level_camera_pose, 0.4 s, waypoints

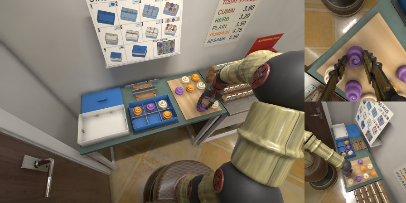R 335 714 467, -6 100 4, -92 -7 39, 45. Base. Camera 769, 0 82 57, 100 0 0
R584678367494600504408493539045 B500500500

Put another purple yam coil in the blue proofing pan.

R584679367494600503408493539033
